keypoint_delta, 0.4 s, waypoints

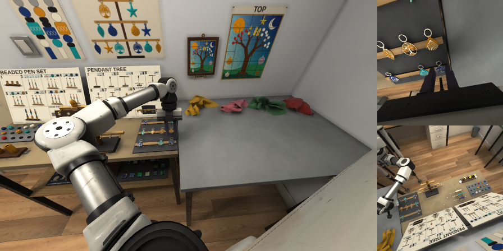R -84 432 440, 2 95 -31, 100 1 9, 24. Base. Camera 482, 0 66 75, 100 0 0

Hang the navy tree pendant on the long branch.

R498529500500501500500501501 B500500500
